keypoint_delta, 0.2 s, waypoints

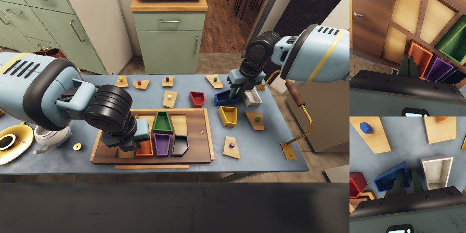R 255 436 373, -1 100 0, 99 1 15, 22. L -125 422 150, 0 100 1, 98 0 20, 3. Base. Head 0 58. Camera 1204, 0 85 52, 100 0 0

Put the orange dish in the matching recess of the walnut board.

R500499500519500502481500497 L500500500513500502487500497 B500500500 E500500
